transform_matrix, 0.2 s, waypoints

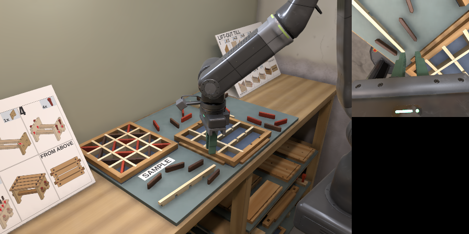R 420 181 81, 0 0 -100, 84 -55 0, 18. Base. Camera -85 767 575, 66 -59 -46, -67 -74 -1
matrix: 0.548 0.837 0.001 0.420 0.837 -0.548 -0.002 0.181 -0.001 0.003 -1.000 0.081; gripper: 0.018
base: 0.000 0.000 0.000

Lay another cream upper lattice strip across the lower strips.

matrix: 0.394 0.919 -0.002 0.413 0.919 -0.394 0.005 0.201 0.004 -0.004 -1.000 0.080
